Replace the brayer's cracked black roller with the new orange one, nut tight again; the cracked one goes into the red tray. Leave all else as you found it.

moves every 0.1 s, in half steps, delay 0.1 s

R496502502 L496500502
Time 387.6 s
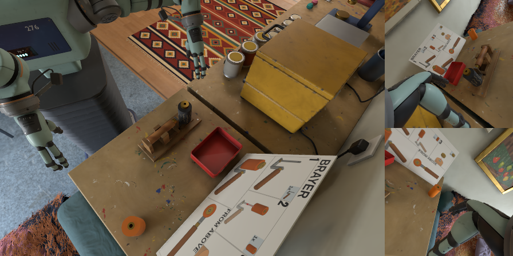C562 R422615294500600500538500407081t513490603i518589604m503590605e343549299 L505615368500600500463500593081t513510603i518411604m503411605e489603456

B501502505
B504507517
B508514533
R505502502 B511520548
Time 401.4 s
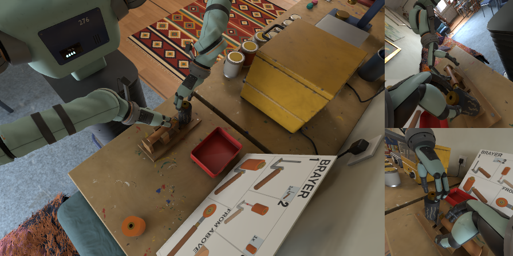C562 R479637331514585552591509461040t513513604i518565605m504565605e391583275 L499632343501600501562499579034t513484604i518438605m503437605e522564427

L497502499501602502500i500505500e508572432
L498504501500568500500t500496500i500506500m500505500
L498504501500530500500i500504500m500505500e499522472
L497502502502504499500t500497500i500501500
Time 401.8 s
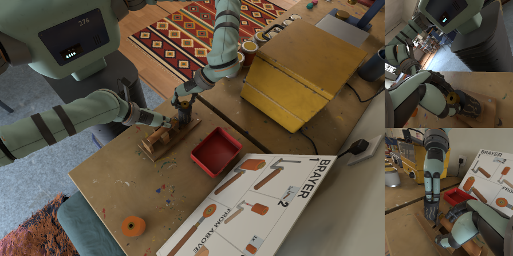C562 R479637331514584552592509461040t513513604i518565605m504565605e391583275 L499632342499600500598501519024t513480604i518444606m503443605e524577416

L497502502501480497500i500503499m500500499
L497504502502440499500t501492498i500506498m500501499
L498502501502406499500t501491498i500507498
L499502503499392498500t502491498
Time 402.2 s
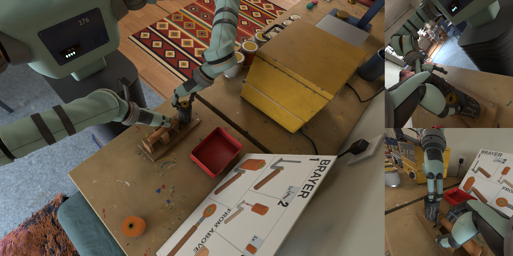C562 R479637331514584552592509461040t513513604i518565605m504565605e391583275 L498633342500600501592500539022t512480604i518445605m503444605e525578420

L498502501499392498500t501491498m500504499
L498502501498400501500t502491498i499505499m500506498e483436525
L498500501498408501500i499506498
L497502502500412500500
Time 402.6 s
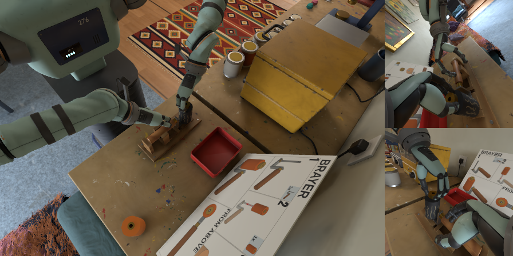C562 R478637331514584552592509461040t513513604i518565605m504565605e391584275 L498633342500600501537499593019t513477604i518447605m503443605e523567431

L496502501499414498500
L497500499499412498500
L500500500499402498500
L500502500499394498500
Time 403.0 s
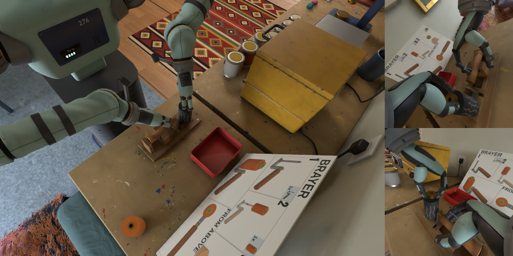C562 R479637331514584552592509461040t513513604i518565605m504565605e391584275 L498633342499600501462499593019t513477604i518447604m503444605e521560427

L497502499501390497500
L497502499501390497500e443444387
L498502501501392497500t500490498m501504499
L499502503503390498500e418446400
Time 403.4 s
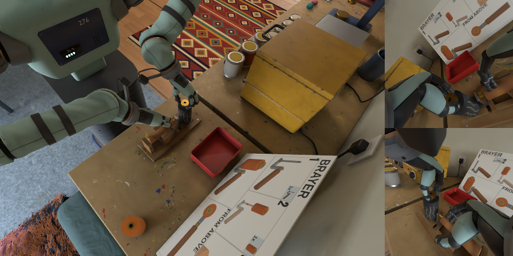C562 R479637331514584552592509461040t513513604i518565605m504565605e391583275 L498633342499600499406499535019t514477604i518448604m503444605e513552407

L499504506506390498500e376428397
L499502506503400498500t500493498i500503499m500503499e351426406
L499500503501432497500t500498500i500501500m500501500e394460440
L498500501499466498500t500501500i500499500m500499500e450488471
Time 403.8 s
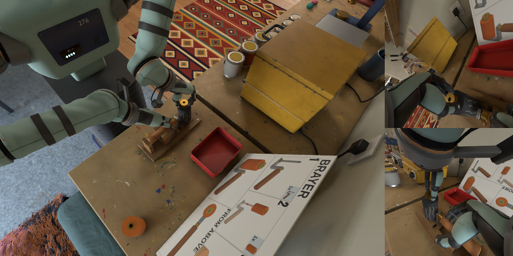C562 R478637331514584552592509461040t513513604i518565605m504565605e391584275 L499633342499600500406499467019t513477604i518448604m504444605e489538386

L499500503500488500500t501502500i500499500m500499500
Lt501502500i500498500m500499500
Lt500502500i500498500m500498500
L499502503t500505500i500494500m500496500
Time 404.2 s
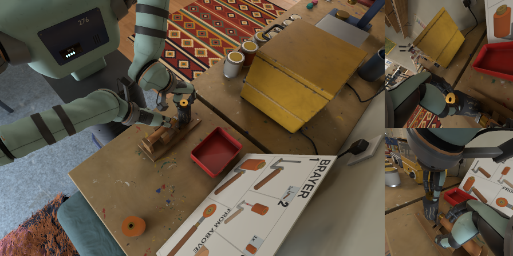C562 R479637331514584552592509461040t513513604i518565605m504565605e391583275 L499632342500600500412500452024t513480604i518445605m504442605e482536382

Lt500504500i499494501m500496500
Li499495501
Lt500501500i500497500
L499500503500502500500i500498500m500499500
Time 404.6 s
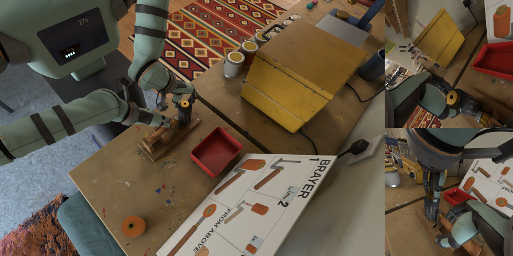C562 R478637331514584552592509461040t513513604i518565605m504565605e391583275 L498633342500600500412500453032t513484604i518439606m504438605e483536382

L498500501500508500500
L498502501500524500500
L499502503500560500500
L499502503500592500500
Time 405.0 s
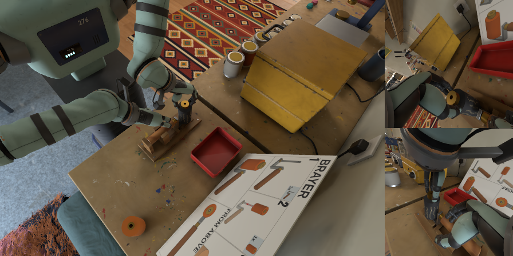C562 R478637331514584552592509461040t513513604i518565605m504565605e391583275 L498632342500600500408500461034t513484604i518437605m503437605e483536383

L498502504498606501500
L498502504498610501500e599528590
L498502504498610501500e610550607
L499502503498608501500
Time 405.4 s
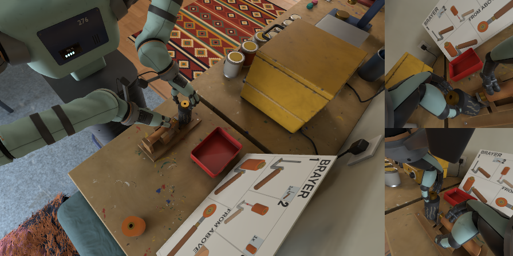C562 R478637331514584552592509461040t513513604i518565605m504565605e391583275 L498632342500600501411499545034t513484604i518437605m503437605e498537398

L499502503498608501500
L498500504498604501500
L498500504498584501500e520518556
L499502503498566501500
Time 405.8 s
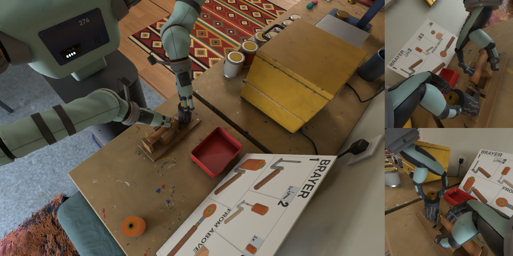C562 R479637331514585552592509461040t513513604i518565605m504565605e391584275 L498632342500600501469499595034t513484604i518437605m503437605e513547419

L498504501499558503500
L498502501499554503500e492488498
L499500498498552501500e515524512
L499502498499552498500
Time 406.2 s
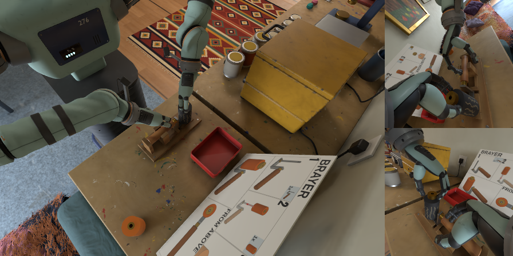C562 R478637331514584552592509461040t513513604i518565605m504565605e391584275 L498632342500600501512499599034t513484604i518437605m503437605e513546423

L499504503499552498500
L499502506500556500500
L498502504501576502500
L497502502501600502500t500497500i500503500m500503500
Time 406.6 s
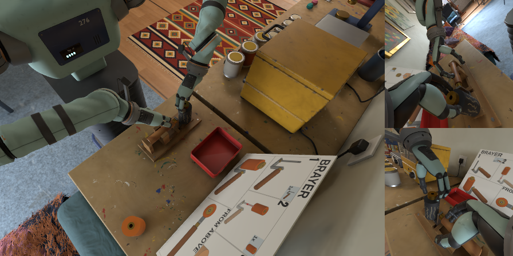C562 R479637331514585552592509461040t513513604i518565605m504565605e391584275 L499633342501600501546499589034t513484604i518437605m503437605e520559428

L496502501499608503500t500495500i500505500m500505500e517578446
L497502499498602501500i500505500m500505500e510574434
L498502501498572501500t500496500i500505500m500505500
L497502502500534500500t500496500i500504500m500505500e499526469
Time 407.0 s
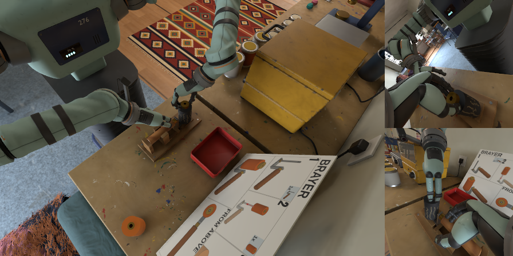C562 R479637331514584552592509461040t513513604i518565605m504565605e391583275 L499632342499600499596501526025t513480604i518442605m503442605e524576419

L497502502502506499500t499501500i500501500m500501500
L497502502502482499500t500496499i500503499
L497502502501444497500t500491498i500505499m500501499
L498502501502408499500t501490498i500505499m500502499
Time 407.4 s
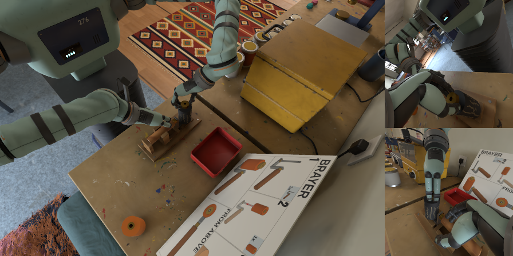C562 R479637331514584552592509461040t513513604i518565605m504565605e391583275 L498632343500600500595500530022t513479604i518445605m503444605e525579417

L498502501500394500500i500505499m500503499e496456560
L498502501499392498500t502491498i499506498m500504499
L498502501499400498500t502490497m500505498
L497502499498408501500i499507498
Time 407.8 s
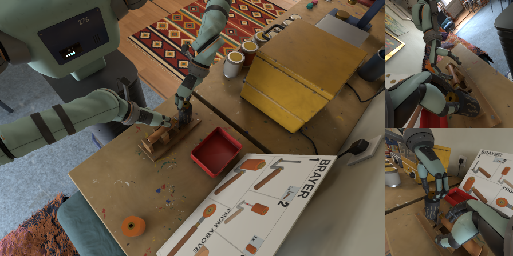C562 R478637331514584552592509461040t513513604i518565605m504565605e391583275 L498633342501600501555499584020t513477604i518445605m503443605e524570429

L496502501498412501500
L497502502500414500500
L498502501499412498500
L498502501499402498500
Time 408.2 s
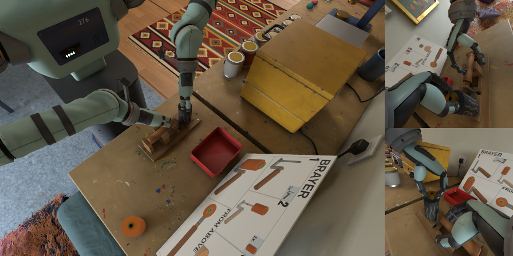C562 R479637331514584552592509461040t513513604i518565605m504565605e391583275 L498633342499600501482499598019t513476604i518445605m503444605e521562429

L500500500499394498500
L500502500501390497500e464456397
L497502499501390497500e443442387
L498502501502390496500e428438389
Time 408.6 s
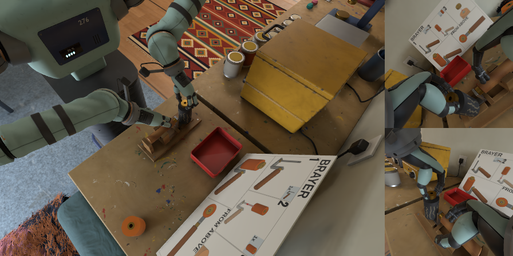C562 R479637331514584552592509461040t513513604i518565605m504565605e391583275 L498633342498600500417499556019t513477604i518446605m503444605e517556414

L501502502503390498500
L498504504503390498500e384432399
L499502506503396498500t500492498i500505498m500503499e350426402
L501498502501428497500t500497500i500502500m500501500e386456436
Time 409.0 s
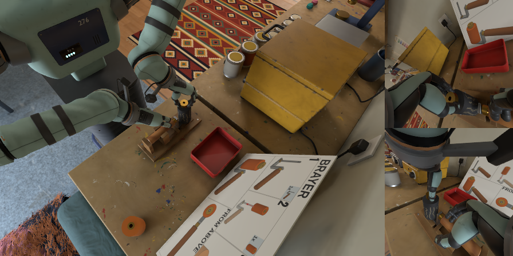C562 R479637331514584552592509461040t513513604i518565605m504565605e391584275 L498633342498600500401498486019t514477604i518446605m503444604e498542391

L503498501499466498500t500501500i500499500m500499500e444486469
L502500503499494498500i500498500m500499500
L502502503501518497500t501502500i500498500m500498500
L499502503502556499500t500502500i500497500m500498500
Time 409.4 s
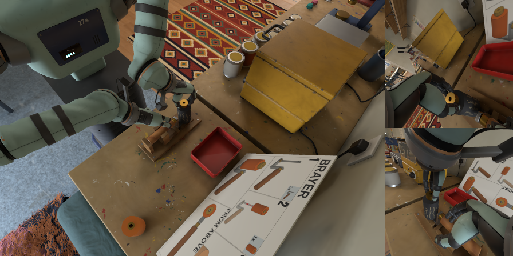C562 R478637331514584552592509461040t513513604i518565605m504565605e391584275 L499632342500600500410500456023t513479604i518444605m503443605e483536383

L498500501500592500500t500504500i500494500m500496500
L498500504498608501500t499505500m500496500
L496502505498610501500t499505500e601526589
L498502504498610501500t499502500i500498500e614550605
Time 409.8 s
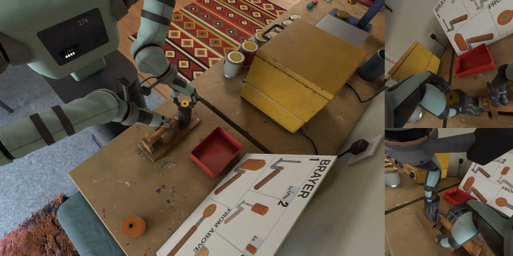C562 R478637331514584552592509461040t513513604i518565605m504565605e391584275 L498632342500600501401500512031t513483604i518439605m503439605e491534392

L501502502498610501500
L499502503498610501500t500499500
L498500504498606501500
L498500504497588499500
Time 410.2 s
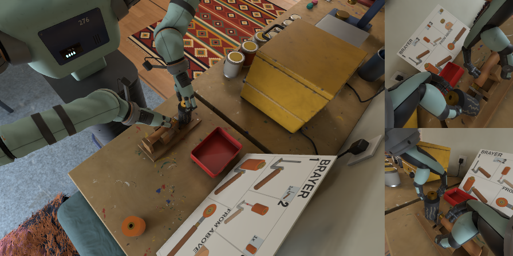C562 R479637331514584552592509461040t513513604i518565605m504565605e391583275 L498633342499600502442498582034t513485604i518437605m503438605e511545414

L499500503498568501500e504500531
L498502501499560503500
L499500498498558501500e493488500
L499500498497554499500e516526513
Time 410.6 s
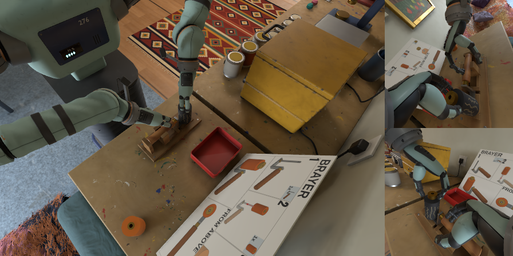C562 R479637331514584552592509461040t513513604i518565605m504565605e391584275 L498633343499600502502498600034t513484604i518437605m503438605e513546423

L498502501497552499500
L498504504500552500500
L499502506500556500500
L498502504500576500500
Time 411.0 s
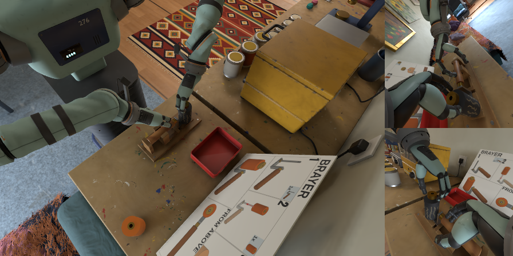C562 R479637331514584552592509461040t513513604i518565605m504565605e391584275 L498632342500600501536499593034t513484604i518437605m503438605e519556427

L497502502500598500500t500498500i500502500m500502500
L496502501499610503500t500496500i500504500m500504500e518580443
L497502499499604503500t500496500m500504500e510574434
L498502501500570500500t500496500i500504500m500504500
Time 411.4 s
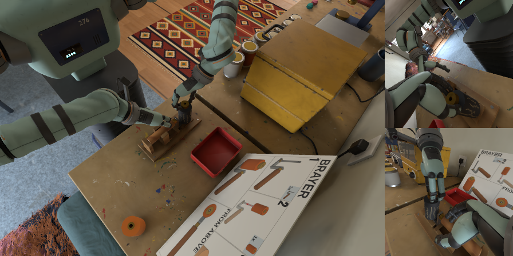C562 R479637331514585552591509461040t513513604i518565605m504565605e391584275 L498632343500600500591500541029t513482604i518440605m503440605e524572422

L498502501502536499500t500497500i500504500m500504500e498524468
L497502502502514499500t500497500i500504500m500504500
Lt500499500i499500500m501500500
Lt500495499i499502500m501500500
